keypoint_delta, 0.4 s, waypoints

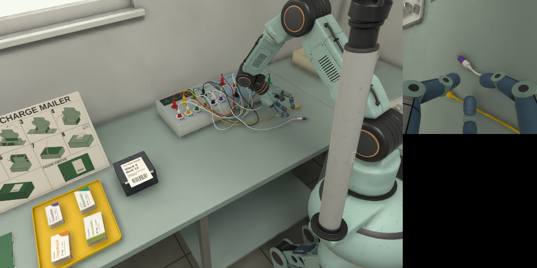R 323 727 974, 72 70 -2, -70 72 2, 29, tips 0 -23 147, 19 12 147, -19 11 147. Base. Camera 785, -4 65 76, 100 6 0

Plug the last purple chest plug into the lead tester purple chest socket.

R516507500493509500508493499t500507498i493495497m507496497 B500500500
